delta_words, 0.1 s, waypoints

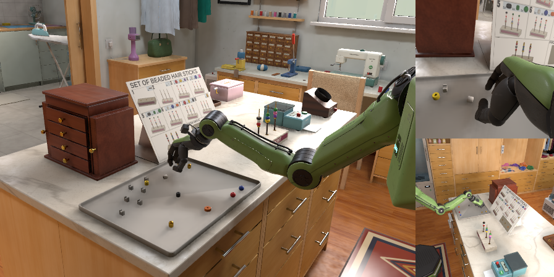R -91 521 1067, -34 93 -16, -43 0 90, 11, tips 18 29 106, 17 65 108, 7 44 74, -10 41 66. Base. Camera 551, 1 36 93, 100 -4 0

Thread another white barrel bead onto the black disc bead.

R away 1 tipaway 0 close 1t500500500i500500500m500500500r500500500
